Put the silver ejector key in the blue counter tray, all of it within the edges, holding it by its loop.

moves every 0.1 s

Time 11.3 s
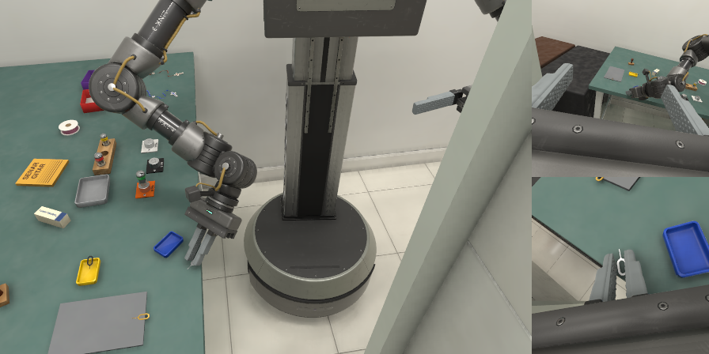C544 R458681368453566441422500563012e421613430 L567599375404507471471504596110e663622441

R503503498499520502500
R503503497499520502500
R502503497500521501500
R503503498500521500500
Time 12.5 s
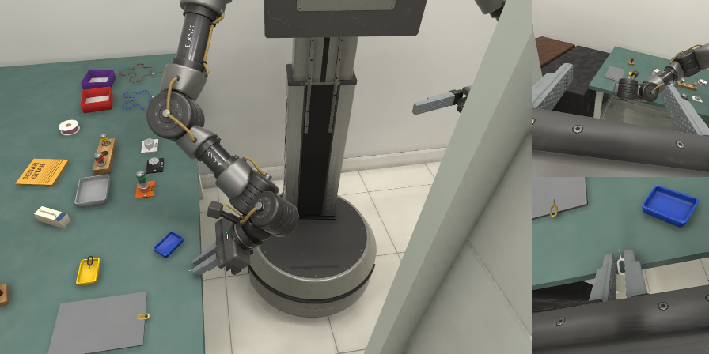C544 R461681364424564489486500599012e452624420 L567599374404507471472504596110e663622441

R500502500500500500500
hold
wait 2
R499502500500500500505
hold
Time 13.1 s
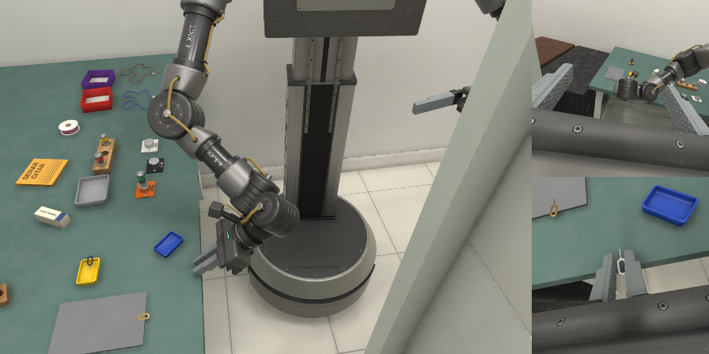C544 R461681364424564489486500599012e452624420 L567599375404507471472504596110e663622441

hold
hold
R500503500
R504504501
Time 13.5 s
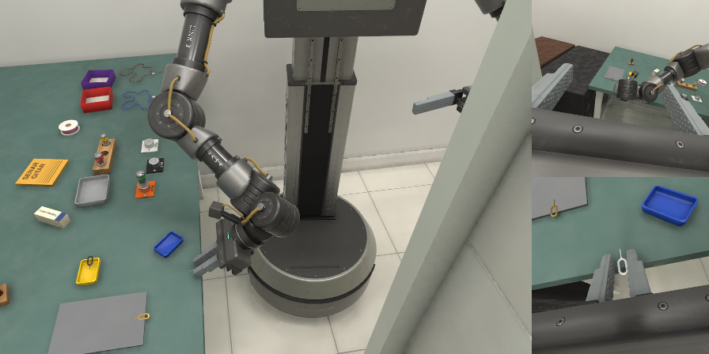C544 R461681364424564489486500599017e452624419 L567599375404507471472504596110e663622441

R505505502
hold
R505505502501500498497
hold
